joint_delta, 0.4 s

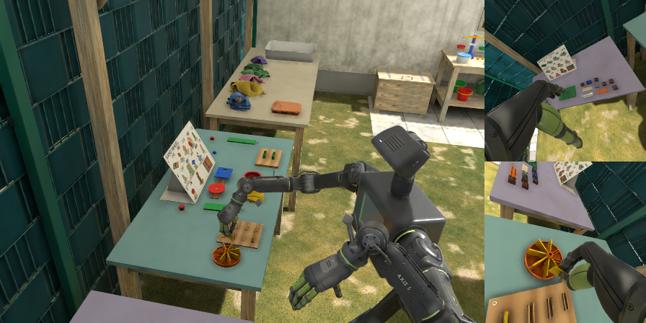R joints 31 47 -23 78 73 -63 -34, 542 -354 85, 1 2 -100, 81 59 2, 0, tips 15 40 124, 23 54 125, 7 54 125, -10 42 56, -22 42 51. L joints 119 76 -75 115 92 -98 39, 393 339 471, 0 0 -100, -100 0 0, 96, tips 15 12 123, 21 -106 124, 4 -106 125, -13 -107 122, -28 -104 102. Torso joints 463. Base. Camera 679 1007 1282, -12 -85 -52, -99 12 2

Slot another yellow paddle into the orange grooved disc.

R646391449280556421234500t502516494i498491496m499493496r500500500l500500500 L501501501502502499501500 B500500500
